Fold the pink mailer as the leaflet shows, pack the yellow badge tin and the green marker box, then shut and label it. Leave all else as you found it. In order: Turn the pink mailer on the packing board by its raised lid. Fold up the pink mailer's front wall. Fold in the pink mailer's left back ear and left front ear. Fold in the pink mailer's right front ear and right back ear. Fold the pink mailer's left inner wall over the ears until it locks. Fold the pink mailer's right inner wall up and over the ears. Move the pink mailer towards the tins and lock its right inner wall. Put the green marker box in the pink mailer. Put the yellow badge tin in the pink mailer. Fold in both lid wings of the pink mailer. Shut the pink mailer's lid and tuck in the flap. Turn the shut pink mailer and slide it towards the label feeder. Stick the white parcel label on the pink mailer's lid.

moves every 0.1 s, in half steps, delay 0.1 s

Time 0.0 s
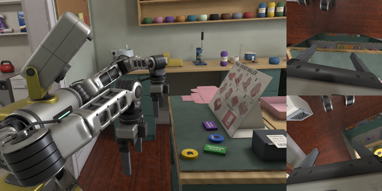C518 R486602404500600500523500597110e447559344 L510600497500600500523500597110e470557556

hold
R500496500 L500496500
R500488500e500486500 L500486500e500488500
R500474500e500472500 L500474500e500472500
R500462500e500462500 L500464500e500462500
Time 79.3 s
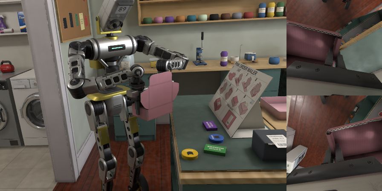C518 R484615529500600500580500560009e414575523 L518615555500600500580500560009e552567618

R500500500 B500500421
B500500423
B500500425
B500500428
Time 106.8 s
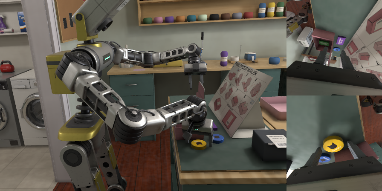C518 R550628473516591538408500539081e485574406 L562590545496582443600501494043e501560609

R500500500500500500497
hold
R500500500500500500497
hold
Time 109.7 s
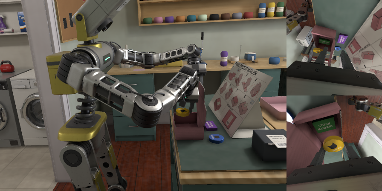C518 R538604508499588548400496504061e499568423 L560590540496582443600501495043e502561608

R516516538491502495500
R507506513
hold
R500500500500500500500
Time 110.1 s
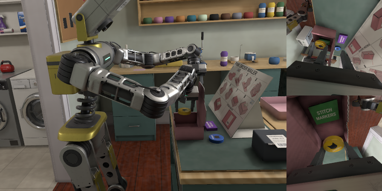C518 R542608518502591541400500505061e504567434 L560590540496582443600501495043e502561608

L500500500
hold
R502506500
R506532499
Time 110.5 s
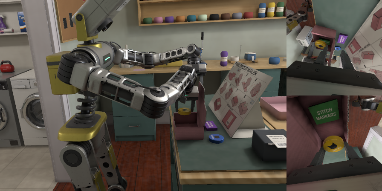C518 R542608518502591541400500505061e504567434 L560590540496582443600501495043e502561608

R510560501
R508574499500502500500
R504574498
R500554500
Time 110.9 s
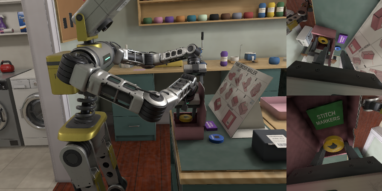C518 R543619518502591541400500506061e502572436 L560590540496582443600501495043e502561608

R500530500
hold
R500502500500500500508
hold
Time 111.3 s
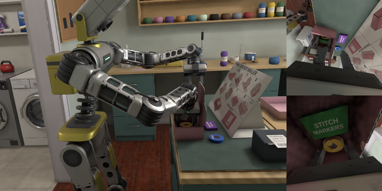C518 R543627518502591541400500506061e500575437 L560590540496582443600501495043e502561608

hold
hold
R499444494
R498388484500500500497e519448474
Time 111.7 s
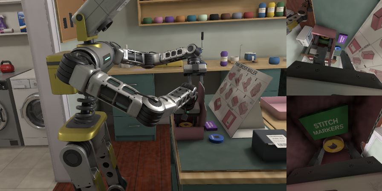C518 R543626518502591540400499506069e500575437 L560590540496582443600501495043e502561608

R492372467496500502500
R484384447492498505497
R479402420489496507500
R479416398489496509497
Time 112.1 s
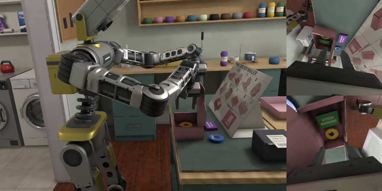C518 R541600508501593537400498505063e503564429 L560590540496582443600501494043e502561608

R498428392493498509500
R523438395496500504497
R547456414490500501500
R561476437482500498497
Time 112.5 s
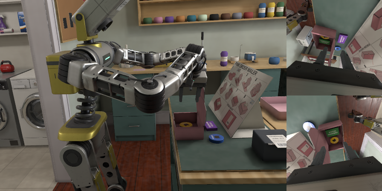C518 R543584485497595532400495505057e501555416 L560590540496582443600501495043e502561608

R566496461475500495500
R560506475473502495497
R537506488481502496500
R516502496492500497497
